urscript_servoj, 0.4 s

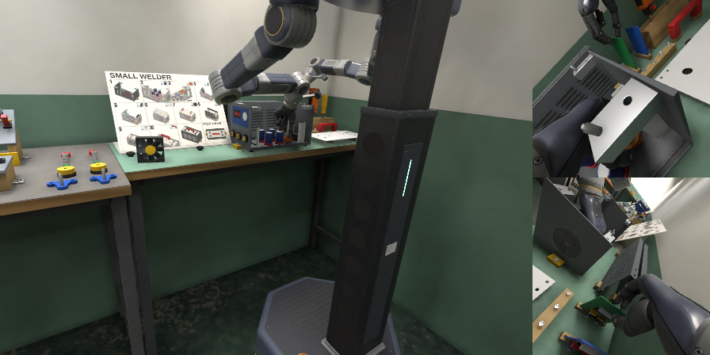R joints 36 74 -68 41 105 -84 -93, 615 -242 953, 14 7 -99, 0 100 7, 16, tips 15 31 124, 23 63 125, 6 62 126, -10 40 66, -22 39 60. L joints 7 57 -92 94 22 -80 75, 439 -83 868, 0 0 -100, -97 26 0, 60, tips 15 -10 124, 24 -84 125, 6 -84 125, -10 -41 66, -21 -40 59. Torso joints 602. Base. Camera -550 689 1104, 78 -53 -34, -55 -83 5
servoj([0.6349, 1.2981, -1.1885, 0.7221, 1.8260, -1.4726, -1.6152]) # right
rq_move(212) # right
set_thumb([0.015, 0.031, 0.124]) # right
set_index([0.023, 0.063, 0.125]) # right
set_middle([0.006, 0.062, 0.126]) # right
set_ring([-0.010, 0.040, 0.066]) # right
set_little([-0.022, 0.039, 0.060]) # right
servoj([0.1279, 1.0021, -1.5973, 1.6363, 0.3764, -1.3899, 1.3040]) # left
rq_move(96) # left
set_thumb([0.015, -0.010, 0.124]) # left
set_index([0.024, -0.084, 0.125]) # left
set_middle([0.006, -0.084, 0.125]) # left
set_ring([-0.010, -0.041, 0.066]) # left
set_little([-0.021, -0.040, 0.059]) # left
set_torso([0.602])
set_base([0.000, 0.000, 0.0000])

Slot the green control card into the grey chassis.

servoj([0.6295, 1.2836, -1.1927, 0.7157, 1.8174, -1.4603, -1.6254]) # right
rq_move(246) # right
set_thumb([0.015, 0.038, 0.124]) # right
set_index([0.023, 0.056, 0.126]) # right
set_middle([0.006, 0.054, 0.126]) # right
set_little([-0.021, 0.039, 0.060]) # right
servoj([0.1022, 1.1596, -1.4410, 1.7471, 0.5533, -1.5714, 1.2558]) # left
rq_move(95) # left
set_thumb([0.015, -0.009, 0.124]) # left
set_torso([0.601])
set_base([0.000, 0.000, -0.0001])
